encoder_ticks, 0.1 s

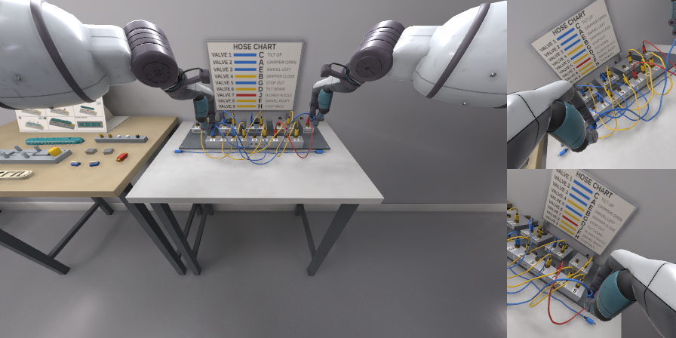R joints 148 54 -106 106 71 -59 56, 824 -218 1023, 10 6 -99, 99 8 11, 0, tips 21 44 152, 24 71 154, 9 55 79. L joints 148 51 -105 114 71 -62 63, 768 144 1017, 6 -6 -100, -99 14 -7, 0, tips 20 -45 152, 24 -72 154, 9 -56 78. Torso joints 312. Base. Head 0 40. Camera 254 0 1272, 77 0 -64, 0 -100 0
3728,2665,841,3260,2855,1381,2689,0,21,44,152,24,71,154,9,55,79,3730,2632,857,3346,2850,1337,2766,0,20,-45,152,24,-72,154,9,-56,78,312,0,0,2048,2048,2503

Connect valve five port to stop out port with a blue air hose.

3686,2637,878,3150,2977,1459,2598,0,26,64,146,27,53,147,9,56,79,3694,2614,888,3265,2946,1424,2701,0,27,-65,145,28,-54,146,9,-56,78,312,0,0,2048,2047,2503
